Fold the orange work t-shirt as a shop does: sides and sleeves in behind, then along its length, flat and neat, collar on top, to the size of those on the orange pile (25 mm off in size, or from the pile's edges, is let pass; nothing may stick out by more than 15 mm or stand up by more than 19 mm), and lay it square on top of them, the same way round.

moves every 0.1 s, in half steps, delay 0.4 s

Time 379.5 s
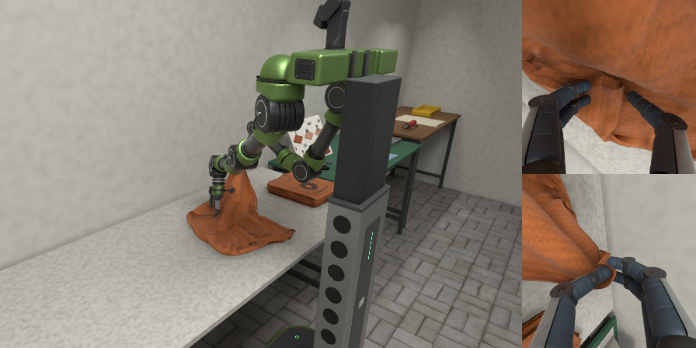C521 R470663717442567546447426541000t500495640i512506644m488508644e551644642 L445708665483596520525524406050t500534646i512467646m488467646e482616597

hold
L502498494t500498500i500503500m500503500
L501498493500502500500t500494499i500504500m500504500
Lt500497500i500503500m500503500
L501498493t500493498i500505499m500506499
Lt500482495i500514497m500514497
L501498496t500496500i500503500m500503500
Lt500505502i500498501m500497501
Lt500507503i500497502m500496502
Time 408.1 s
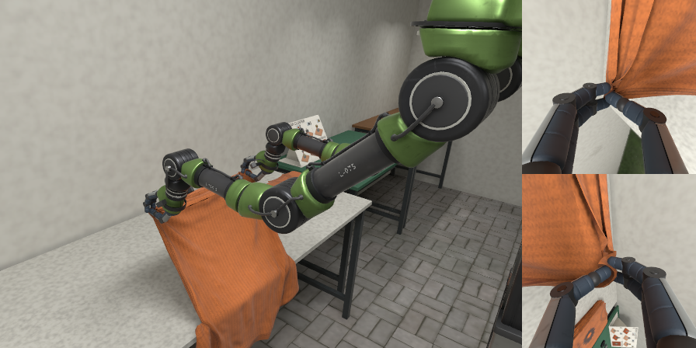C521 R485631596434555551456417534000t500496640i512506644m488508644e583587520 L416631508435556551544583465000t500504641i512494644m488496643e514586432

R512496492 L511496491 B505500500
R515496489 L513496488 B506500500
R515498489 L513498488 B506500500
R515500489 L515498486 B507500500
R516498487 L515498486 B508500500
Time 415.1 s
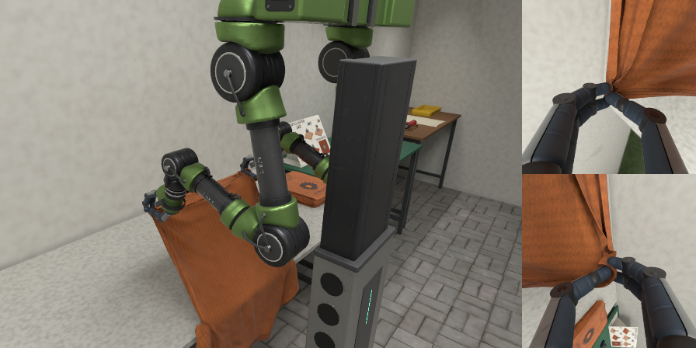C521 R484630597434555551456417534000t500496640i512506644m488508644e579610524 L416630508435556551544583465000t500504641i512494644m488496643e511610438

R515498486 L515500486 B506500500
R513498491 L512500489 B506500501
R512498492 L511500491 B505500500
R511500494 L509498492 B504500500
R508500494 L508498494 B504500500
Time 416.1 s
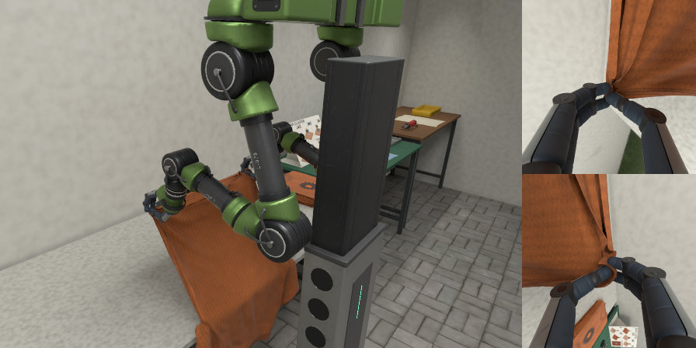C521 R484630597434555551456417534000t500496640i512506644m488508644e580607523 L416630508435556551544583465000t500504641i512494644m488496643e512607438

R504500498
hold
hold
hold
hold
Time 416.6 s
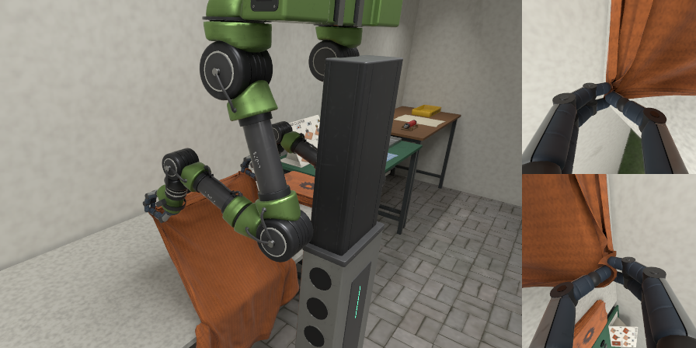C521 R485630597434555551456417534000t500496640i512506644m488508644e580607523 L416631508435556551544583465000t500504641i512494644m488496643e513607437

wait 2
R489508506 L489508506
R478516516498500499500 L478516516498500499500
R468524522498500496500 L468524522497500497500
R461526527497500495500 L462526525497500495500
R460530528495500493500 L460528528497500495500
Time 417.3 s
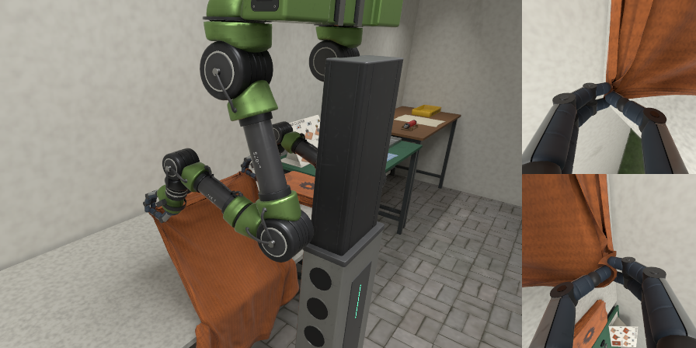C521 R485630597434555551456417534000t500496640i512506644m488508644e580607523 L416631508435556551544583465000t500504641i512494644m488496643e513607437

R458530530 L457530529497498495500
R458530530497500495500 L457530529495498496500
R457532531497500495500 L457530529495500496500
R456532533495500493500 L455532530495500496500
R453534533494500495500 L454534532497500495500
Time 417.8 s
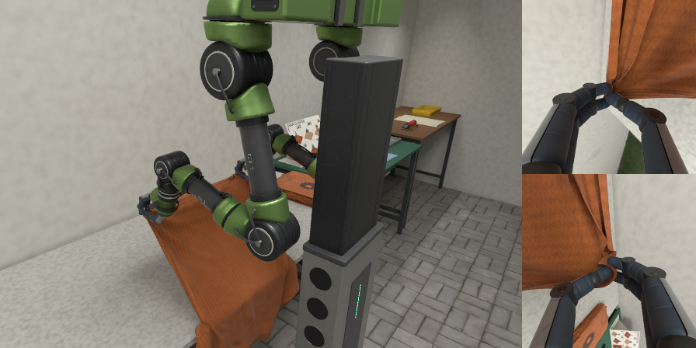C521 R478636601436558550454419536000t500496640i512506644m488508644e573610529 L409636513436559550546581464000t500504641i512494644m488496643e506610442

R453534533494500495500 L453534533495500493500
R451534535497500495500 L451534535495500493500
R451534535497500495500 L451534535495500493500
R450534536495498493500i500481490 L451536535497498495500
R452536538495498493500 L451534535497498495500
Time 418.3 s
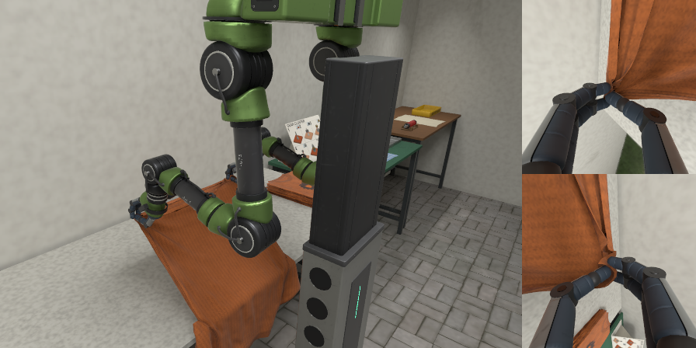C521 R468643608438562548451422538000t500496640i512506644m488508644e563613537 L400643520438562548549578462000t500504641i512494644m488496644e495613450

R452536538495500493500 L450536536495500496500
R452536538495500493500 L450536536494500495500
R450534536495500493500 L450536536495500493500
R450534536495500493500 L450534536494500492500
R452534538495500493500 L450534536494500492500
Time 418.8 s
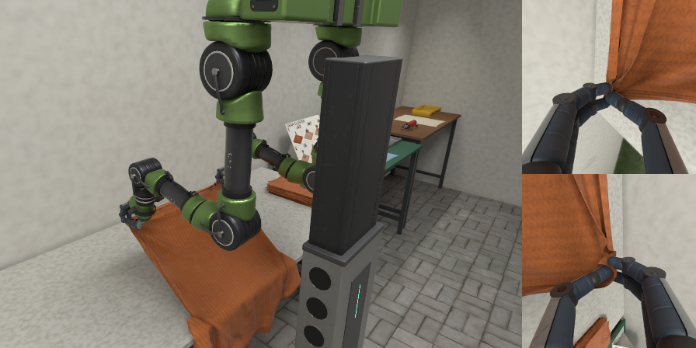C521 R457651616441567545447425540000t500496640i512506644m488508644e551614546 L389651527441566546553575460000t500504641i512494644m488496644e483614458

R452534538494500492500 L450534536494500492500
R452534538494500492500 L451534535495500493500
R453534536494500492500 L453532536495500493500
R454532535495500493500 L454532535495500493500
R454532535495500493500 L454530535495500493500
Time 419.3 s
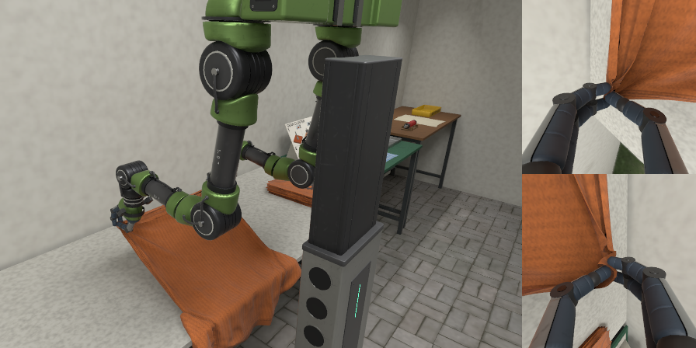C521 R445660625445572543443430544000t500496640i512506644m488508644e536612557 L377660536445572542557569456000t500503641i512494644m488496644e468612470

R456530533495500493500 L456530533494500495500
R458530533495500493500 L457530531494500495500
R460528531495500493500 L458528530495500493500
R461526530495500493500 L460526528495500493500
R462526528 L461524527495500493500
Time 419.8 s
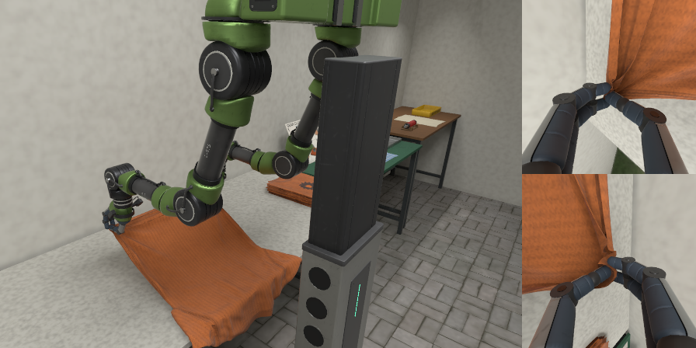C521 R436667632448576540440435546000t500496640i512506644m488508644e525609565 L368667543448576540560565454000t500503640i512494644m488496644e458609477

R465524528495500496500 L465524525
R468522525495500496500 L469522524495500496500
R480512517 L478514516
hold
hold
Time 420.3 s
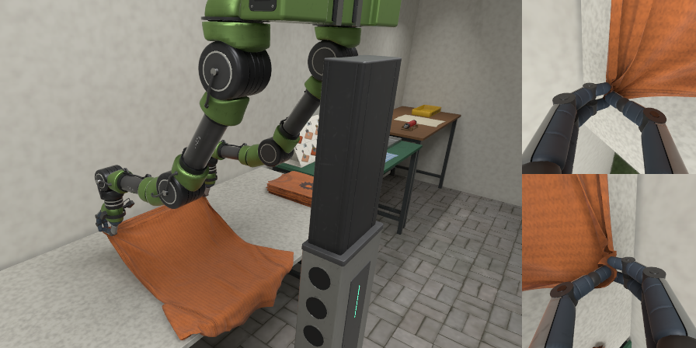C521 R426674639452579537437439548000t500496640i512506644m488508644e510599576 L358674551452580537563560451000t500503640i512494644m488496644e442600488

hold
hold
hold
hold
hold
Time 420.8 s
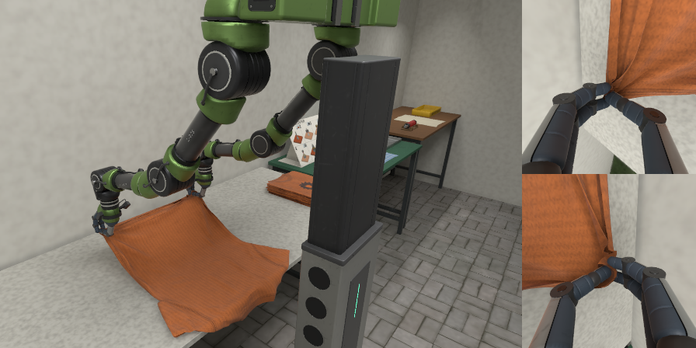C521 R423676641453581536436441549000t500496640i512506644m488508644e505595580 L355676553453581536564559450000t500503640i512494644m488496644e437595492

hold
hold
hold
hold
hold
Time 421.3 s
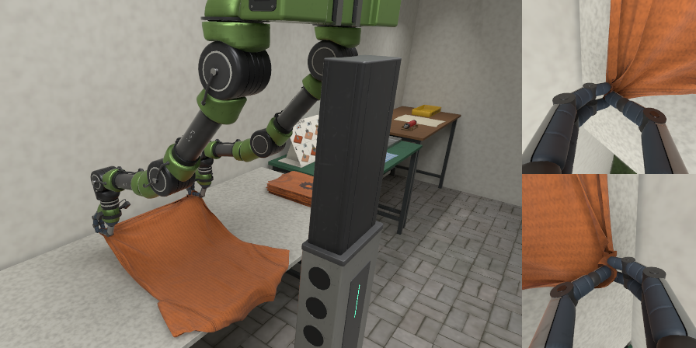C521 R423676641453581536436441549000t500496640i512506644m488508644e505595580 L355676553453581536564559450000t500503640i512494644m488496644e437595492

R501500498 L501500498
R501508498e491500508 L501508498e492502506
R503522500e492516506 L501522498e493518505
R503538500e492532506 L503538497e493534505
R503552500e491538508 L501552498e490540505
R503556500e488540508 L501556498e489540506
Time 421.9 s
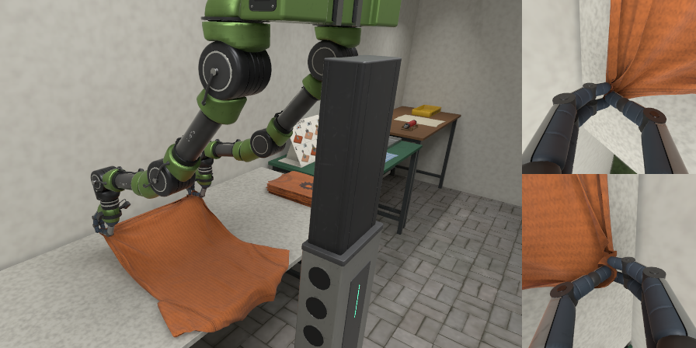C521 R423676641453581536436441549000t500496640i512506644m488508644e505595580 L355676553453581536564559450000t500503640i512494644m488496644e437595492

R503554500e489540506 L501554498e489540506
R504548498e493542505 L503548497e493544505
R503546497e493544505 L503546497e493544505
R503546497e493544505 L503546497e493544505
R503548497e492544506 L501546498e493544505
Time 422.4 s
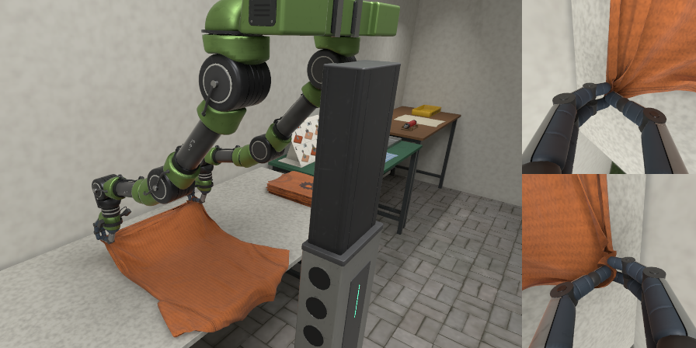C521 R423684641453581536436441549000t500496640i512506644m488508644e505601580 L355685553453581536564559450000t500503640i512494644m488496644e437602493

R503546500e493544505 L501546498e493544505
R503546500e493544505 L501546498e493544505
R503544500e493544505 L501546498e495544503
R503546500e493544505 L503546497e495546503
R503540497e496546502 L503540497e496548502
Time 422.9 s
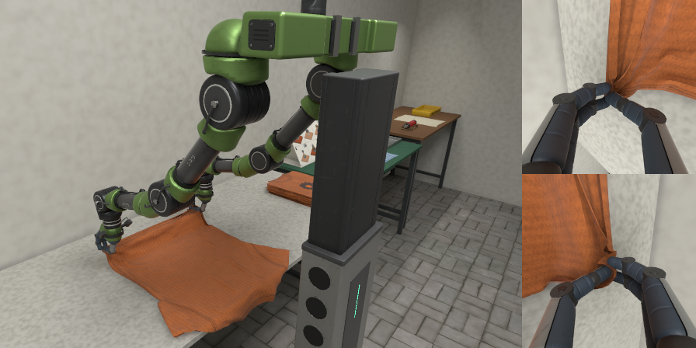C521 R423695641453581536436441549000t500496640i512506644m488508644e504612580 L355695553453581536564559450000t500503640i512494644m488496644e437612493

R503530497e499546502 L503528497e500546500
Re497528500 Le499528502
hold
hold
R503498500
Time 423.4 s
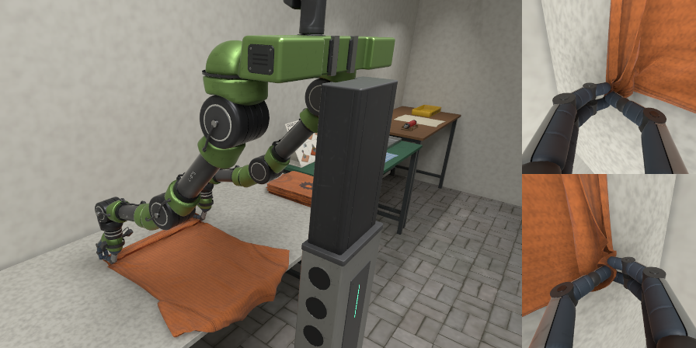C521 R423705641453581536436441549000t500496640i512506644m488508644e504622580 L355705553453581536564559450000t500503640i512494644m488496644e437622493

hold
hold
hold
hold
B504500500
B514500500
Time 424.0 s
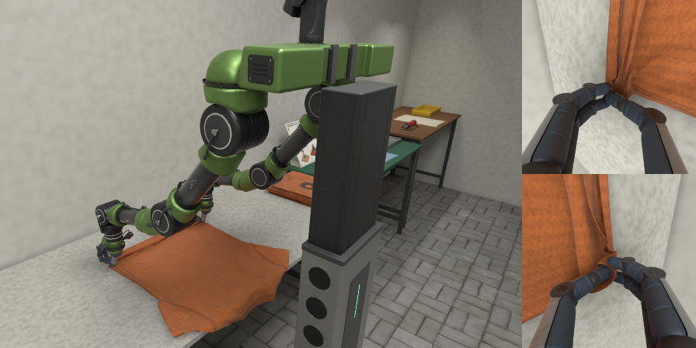C521 R423707641453581536436441549000t500496640i512506644m488508644e505626580 L355707553453581536564559450000t500503640i512494644m488496644e437626492

B526500500
B534500500
R496506505500500497500 B537500500
B533500500
B522500500
L509492492 B508500500
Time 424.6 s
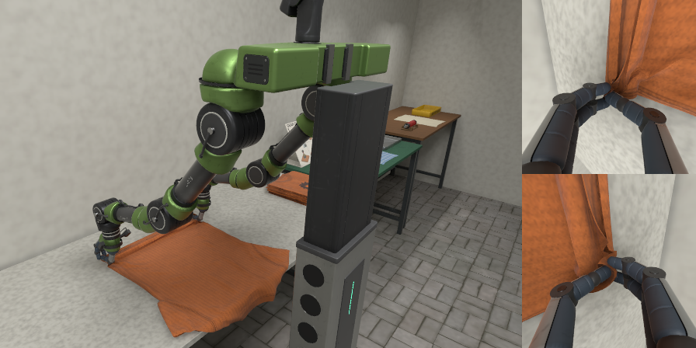C521 R418706645452580536437440549000t500496640i512506644m488508644e500626584 L350707556453581536563559450000t500503640i512494644m488496644e433626496

hold
hold
hold
hold
hold
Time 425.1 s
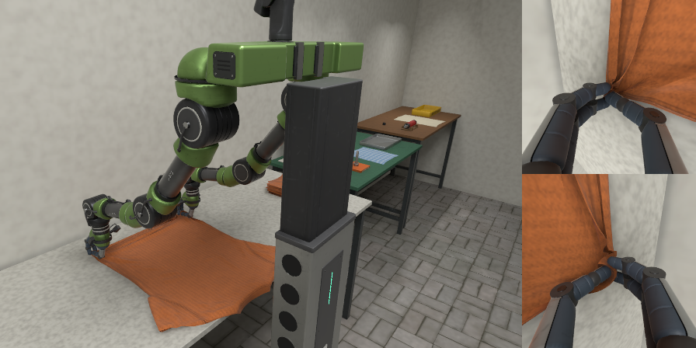C521 R408708654454581536436442549000t500496640i512506644m488508644e490627592 L339708565453581536564559450000t500503640i512494644m488496644e422627504

hold
hold
hold
hold
hold
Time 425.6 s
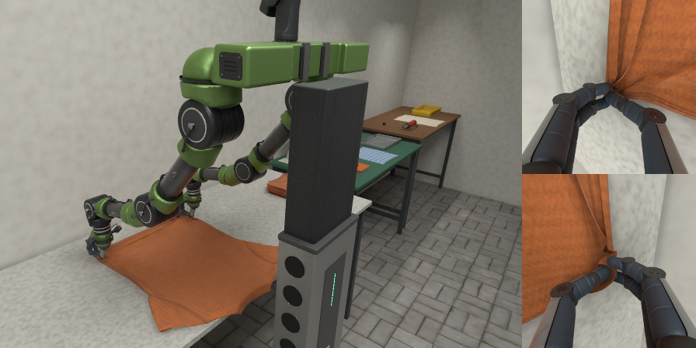C521 R408708653454581536436441549000t500496640i512506644m488508644e490625592 L340708564453581536564559450000t500503640i512494644m488496644e422626504

hold
hold
hold
hold
hold
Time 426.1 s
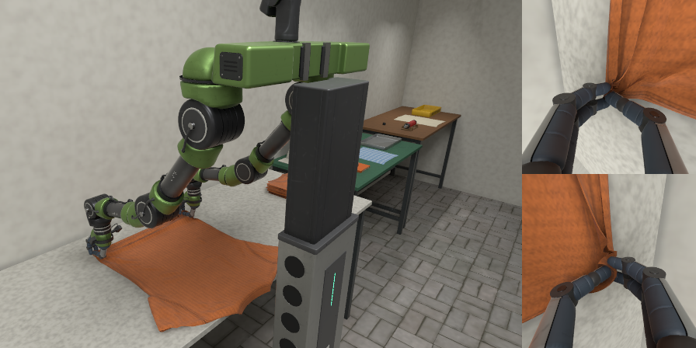C521 R409707653453581536436441549000t500496640i512506644m488508644e490626592 L340707564453581536564559450000t500503640i512494644m488496644e422626504

hold
hold
hold
Lt500480487i500519490m500517490
Lt500488494i500512495m500510495
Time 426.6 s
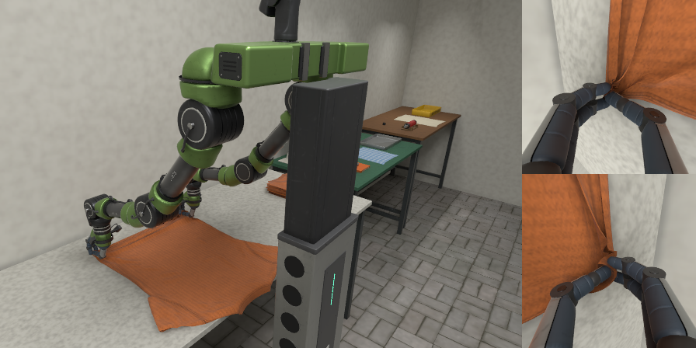C521 R409707653453581536436441549000t500496640i512506644m488508644e490626592 L340707564453581536564559450000t500503640i512494644m488496644e422626504

Lt500504502i500498500m500496501
Lt500513505i500491502m500489503
Lt500515505i500490502m500488503
Lt500512504i500492502
R503498497 Lt500504501i500496501m500496501
Li500499500m500499500
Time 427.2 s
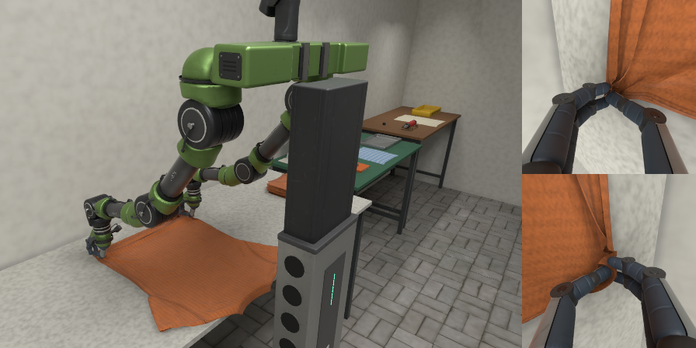C521 R409707653453581536436441549000t500496640i512506644m488508644e490626592 L340707564453581536564559450000t500505641i512492645m488493645e422626504

Lt500502500i500497500m500497500
hold
Lt500502500
hold
Lt500501500i500499500m500499500
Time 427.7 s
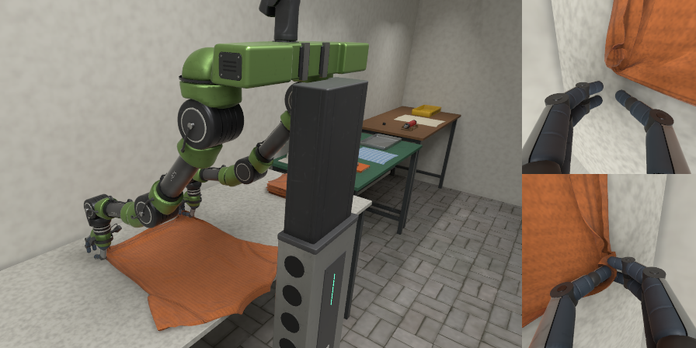C521 R409707653454581536436441549000t500496640i512506644m488508644e490626592 L340707564453581536564559450019t500519646i512482647m488483647e422626504

hold
L501490498t500505500i500496500m500496500
L498472499
L496454499501498498500t500504500i500496500m500496500
L498448499504492495500t500503500i500497500m500497500
L505452497508486494500t500503500i500496500m500496500
L517460496511480491500
L524464494513476488500t500503500i500497500m500497500
L532468493515474486500
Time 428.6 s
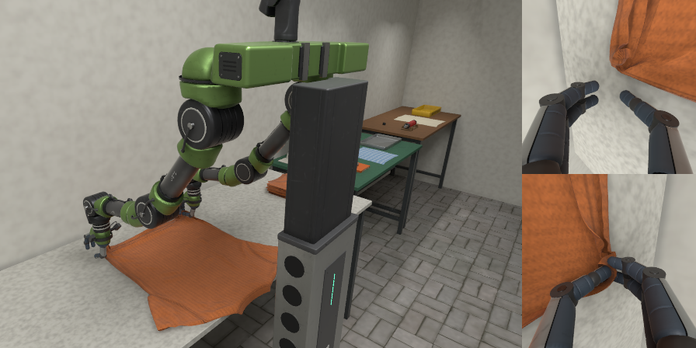C521 R409707653454581536436441549000t500496640i512506644m488508644e490626591 L340704564453581536564559451030t500525646i512477647m488477647e423627503

L540472490515474486500t500503500i500497500m500497500
L549472489516472487500
L554474486516472487500t500503500i500497500m500497500
L559476487516470485500
L561478487514470483500i500498500m500498500
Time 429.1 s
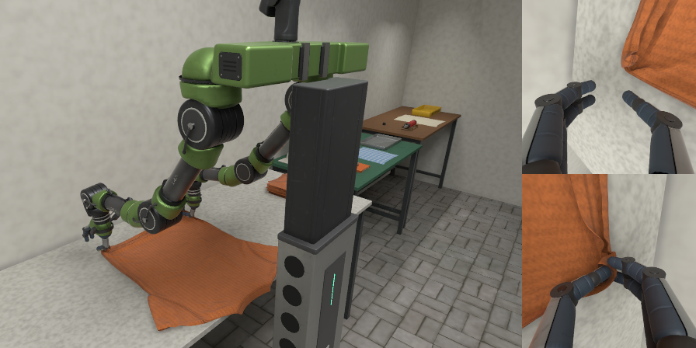C521 R409707653454581536436441549000t500496640i512506644m488508644e490626591 L343696564454581535574557465039t500529646i512473647m488473647e426630500

L564478487513470482500
L570480486510470482500t500502500i500498500m500498500
L578480486509468481500
L587480485507468480500i500498500m500498500
L595480485507466480500t500501500
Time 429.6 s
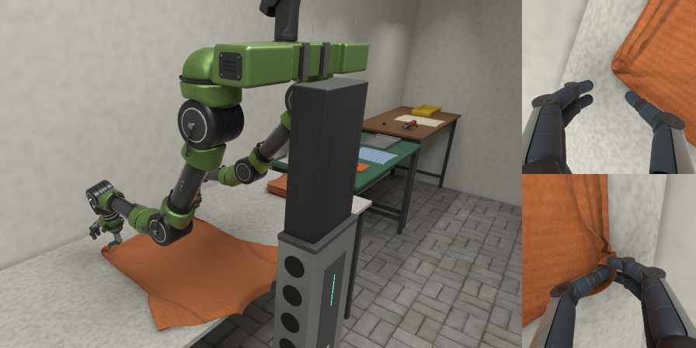C521 R409707653454581536436441549000t500496640i512506644m488508644e490626591 L355690561455582534586551490046t500532646i512469647m488469647e437637493

L599482483508468478500t500502500i500498500m500498500
L604484484510468479500
L604484484510468479500t500502500i500498500m500498500
L604486484507466480500
L602486485507468480500
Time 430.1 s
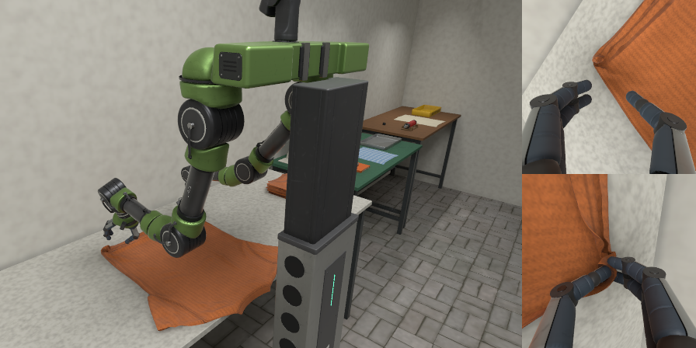C521 R409707653454581536436441549000t500496640i512506644m488508644e490626592 L370686558459586530591540512049t500534646i512467647m488467647e446641487

L600488486504470480500t500501500i500499500
L597488486503476481500
L593488488499480483500
L591488489496482483500
L590490491495484485500
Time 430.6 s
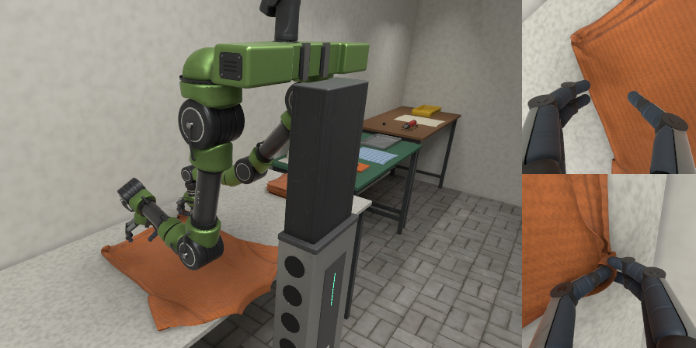C521 R409707653454581536436441549000t500496640i512506644m488508644e490626592 L392683555465590526590525536053t500536646i512465647m488466647e459645478

L590490491495484485500
L587492491495486485500
L584492491495486485500
L582492491495486485500
L580492493495486485500
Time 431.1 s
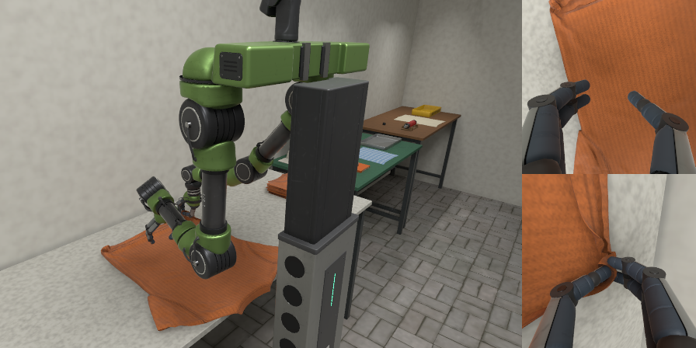C521 R409707653454581536436441549000t500496640i512506644m488508644e490626592 L412681553473594520586514550054t500536646i512465647m488465647e468646470

L577494493493488486500
L575494493495488488500
L569496494495488488500
L561496494496490489500
L541498496
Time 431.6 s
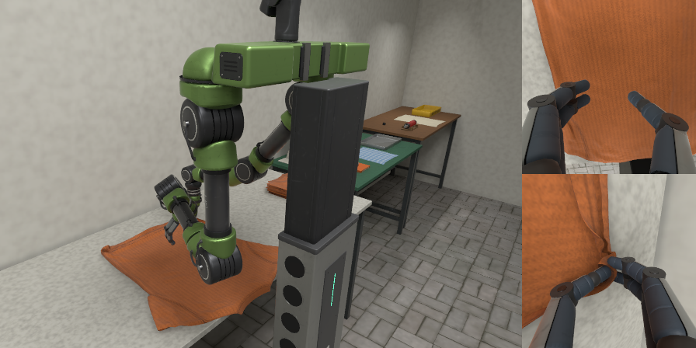C521 R409707653454581536436441549000t500496640i512506644m488508644e490626592 L430680551481597513581507558054t500536646i512465647m488465647e472645464

L521498497
hold
hold
Rt500520488m500480490
Rt500515492i500486493m500484493
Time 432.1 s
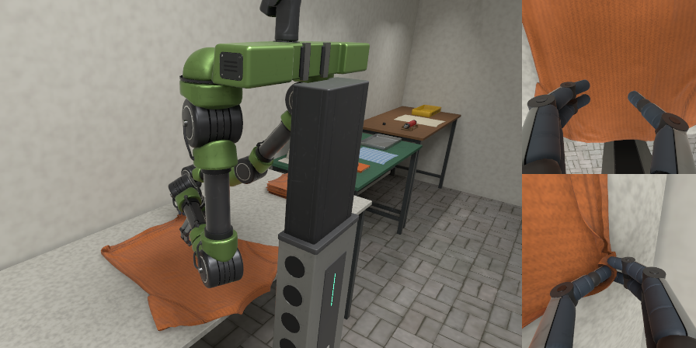C521 R409707653454581536436441549000t500496640i512506644m488508644e490626592 L443679550488599508577503564054t500536646i512465647m488465647e474645459

Rt500511495i500490495m500488495
Rt500508497i500492497m500491496
Rt500499501i500500499m500498499
Rt500490504i500508502m500506501
Rt500487505i500509502m500508502
Rt500487504i500509502m500508501
Rt500494502i500505501m500504501
Rt500496500i500504500m500504500
Rt500498500i500503500
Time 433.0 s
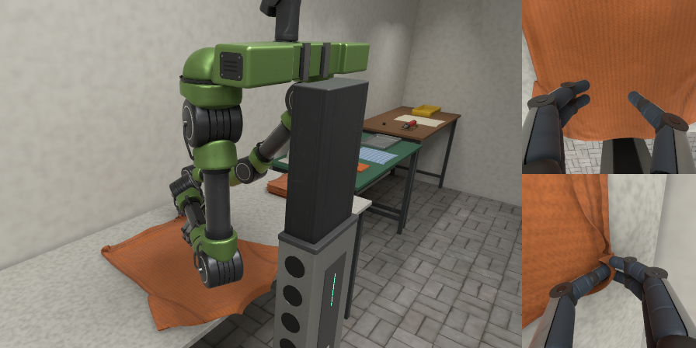C521 R409707653454581536436441549003t500490643i512510645m488511645e490626592 L444679550489599508577503564054t500536646i512465647m488465647e474645459

hold
Rt500498500i500502500m500502500
Rt500498500i500502500m500502500
Rm500502500
R500484503t500494500i500506500m500506500
R496462507t500498500i500502500m500502500
R496452510496506502500t500495500i500506500m500506500
R499454507490514502500t500499500i500502500m500502500
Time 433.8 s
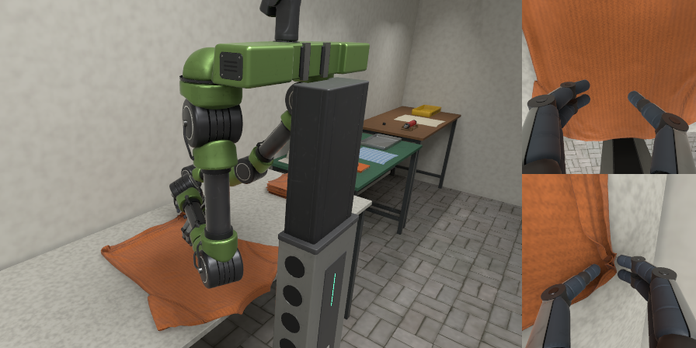C521 R409707653454581536436441549024t500479646i512520646m488520646e490626592 L444679550489599508577503564054t500536646i512465647m488465647e474645459

R502462504486522504500t500495500i500505500m500505500
R503468503482526506500t500498500i500502500m500502500
R504474501481528507500t500496500i500504500m500504500
R503476500479530506500t500499500i500502500m500502500
R504476498479530506500t500497500i500503500m500503500
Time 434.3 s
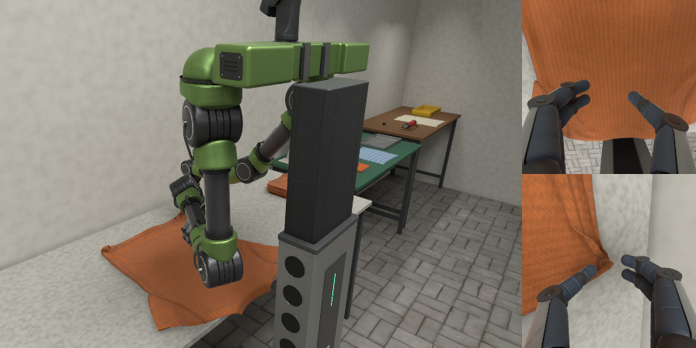C521 R408700654455582536440443556035t500473646i512526646m488526647e490626593 L444679550489599508577503564054t500536646i512465647m488465647e474645459

R503476500479530506500t500498500i500501500
R504476498479532506500t500497500i500503500m500503500
R504476498479532503500i500502500m500501500
R505478497480532501500t500498500i500502500m500502500
R504478498480532501500
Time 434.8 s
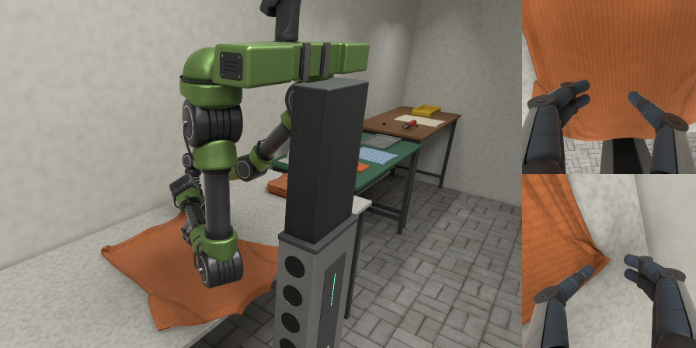C521 R409695655459585533456450575044t500469646i512530647m488530647e490624595 L444679550489599508577503564054t500536646i512465647m488465647e474645459

R505480497480532501500i500502500m500502500
R505480497480530501500t500499500
R507482495482530500500t500499500
R507484495483528501500t500498500i500501500m500501500
R507486495484526500500i500501500m500501500
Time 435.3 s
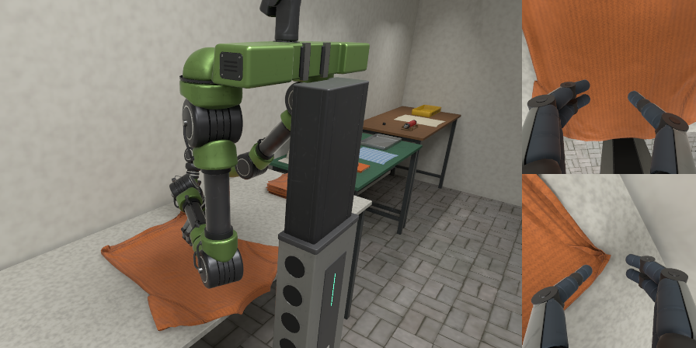C521 R410691654464589529475460588048t500467646i512532647m488532647e490623597 L444679550489599508577503564054t500536646i512465647m488465647e474645459

R507488495486524501500
R505490497489518501500
hold
hold
hold
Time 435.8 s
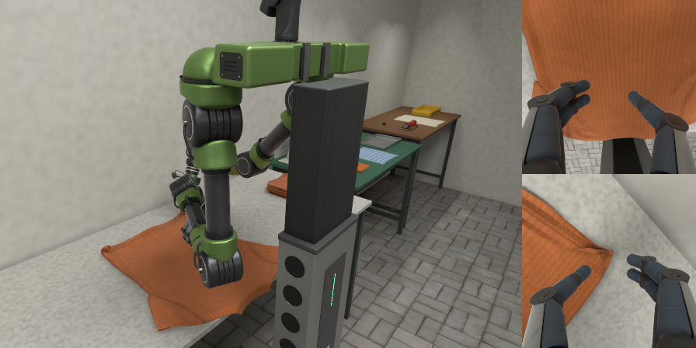C521 R411688654469592525494472596051t500465646i512533647m488533647e491623599 L444679550489599508577503564054t500536646i512465647m488465647e474645459

hold
R503498500
R506498502 B500500502
R510498504500502500500 B500500503
R513498503 B500500505
R516498506500504500500 B501499506
R521498510 B501499508
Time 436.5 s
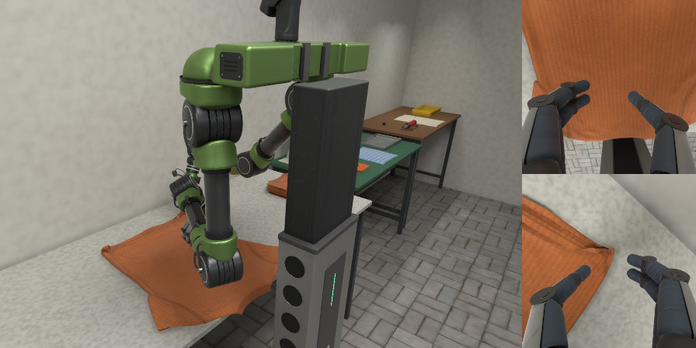C521 R411687654470593523500476597051t500465646i512534647m488533647e491623599 L444679550489599508577503564054t500536646i512465647m488465647e474645459

R525498514500504500500 B501499509
R529500515500504500500 B501500510
R534498516500506500500 B501500512
R535498517500506500500 B501499513
R540498518500508500500 B501499514
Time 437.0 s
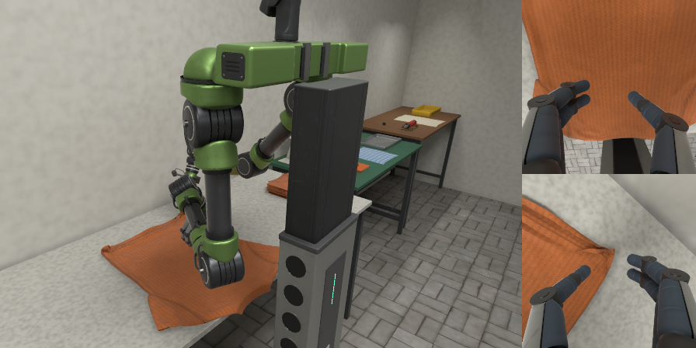C521 R411687653470593523500476597051t500465646i512534647m488533647e491624599 L443679549489599508575503566054t500536646i512465647m488465647e475645458

R544498522500508500500 B501499515
R547500525501510498500 B501499517
R549496526503510500500 B501499518
R553498527500510500500 B502499519
R556498527500510500500 B502499520
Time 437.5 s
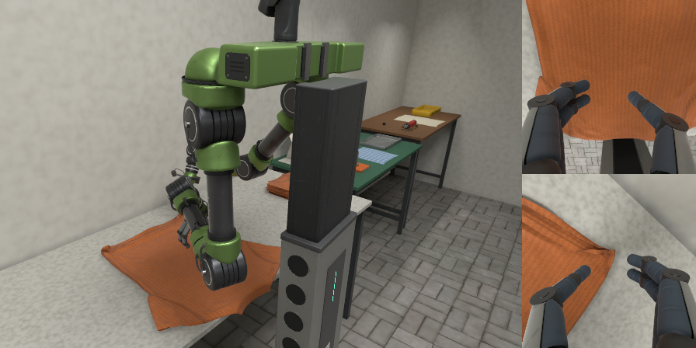C521 R410687653470593522500477597051t500465646i512534647m488533647e490626599 L441679546489599508572503569054t500536646i512465647m488465647e476645457

R558498531500510500500 B502498521
R560500531500510500500 B501498521
R563498534500510500500 B502498522
R565498535500512500500 B502499523
R565498535501512498500 B502499524
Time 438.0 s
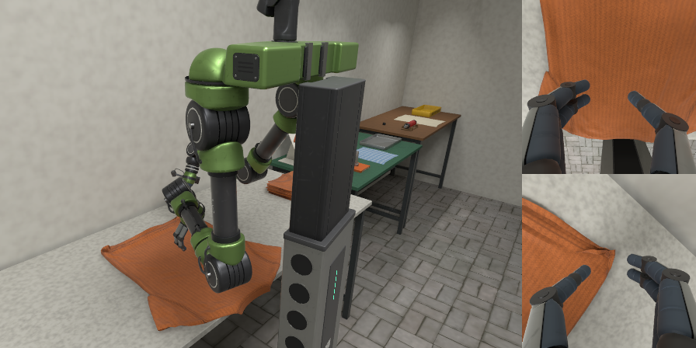C521 R410687653470593523500476597051t500465646i512534647m488533647e489629598 L438679542488599507568503574054t500536646i512465647m488465647e479645455

R566498536501512498500 B502499524
R568498535500512500500 B502498524
R569498536500514500500 B502498525
R571498537500514500500 B502498525
R572498539500514500500 B502499525
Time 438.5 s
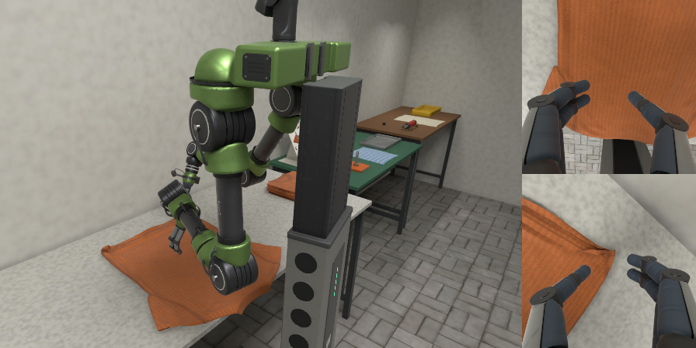C521 R410687653470593522499476597051t500465646i512534647m488533647e488632597 L434679536488599506561503579054t500536646i512465647m488465647e483645453

R571498537500512500500 B502499525
R571498537500512500500 B502499526
R569498536501512498500 B502498525
R571498537501514498500 B502498525
R571500537501514498500 B502498524
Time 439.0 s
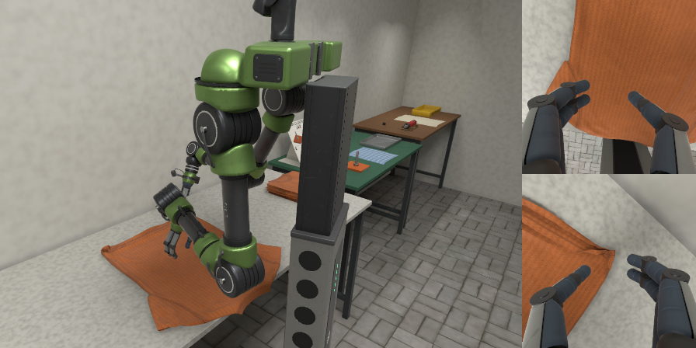C521 R410687653470593522500477597051t500465646i512534647m488533647e487635595 L431679530487599505554503584054t500536646i512465647m488465647e487645452

R569498536502512501500 B502499524
R568498535502512501500 B502499524
R565498532500512500500 B502498523
R563498534500512500500 B502498522
R562498532500512500500 B502499522
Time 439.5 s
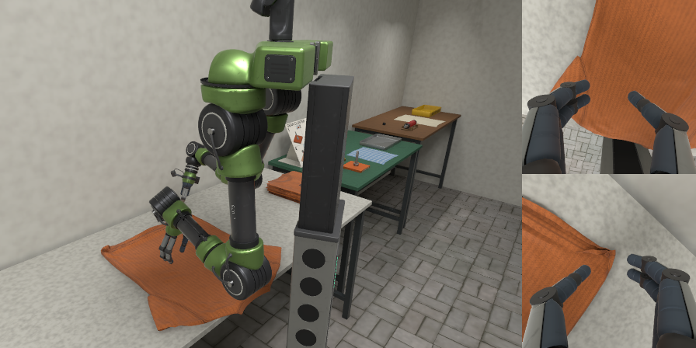C521 R410687653471593523500476597051t500465646i512534647m488533647e485637594 L428679523487599503546503589054t500536646i512465647m488465647e491645450

R560498531500510500500 B501499521
R557498528501510498500 B501499520
R555496529501510498500 B502499519
R553498527500510500500 B502499518
R549498526500508500500 B501498517
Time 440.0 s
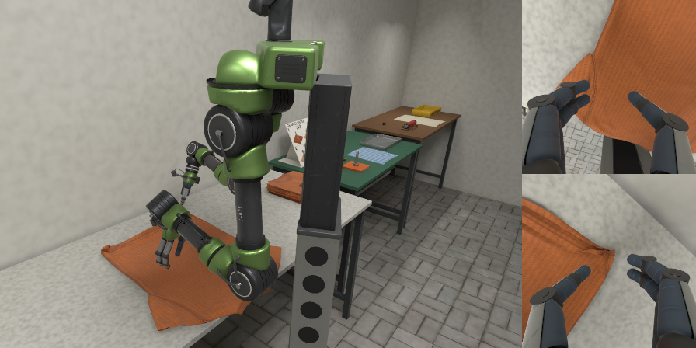C521 R410687653470593522500476597051t500465646i512534647m488533647e483639592 L427679516486599502538503593054t500536646i512465647m488465647e495645450

R546500524500508500500 B501499516
R544498522500508500500 B501499515
R538498520500508500500 B501499513
R535496517501506498500 B501499512
R531498516501506498500 B501500511
